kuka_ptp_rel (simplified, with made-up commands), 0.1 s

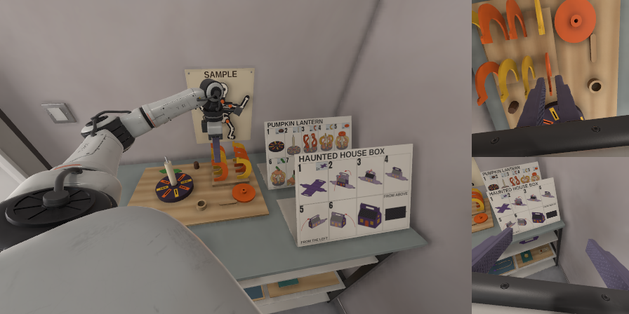R joints 77 105 -15 112 -47 88 6, 311 -353 512, 69 46 -57, 48 -87 -12, 128. L joints 64 76 -51 91 -96 104 -22, 425 497 161, 0 0 -100, -56 -83 0, 18. Torso joints 401. Base. Head 47 36. Camera 129 64 536, 55 60 -58, 74 -68 0

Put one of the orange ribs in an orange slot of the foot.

R: PTP_REL {A1 0.07, A2 0.04, A3 -0.10, A4 0.00, A5 0.02, A6 -0.01, A7 -0.05}
L: PTP_REL {A1 -2.10, A2 0.40, A3 -0.60, A4 -0.55, A5 0.34, A6 -2.91, A7 -0.20}
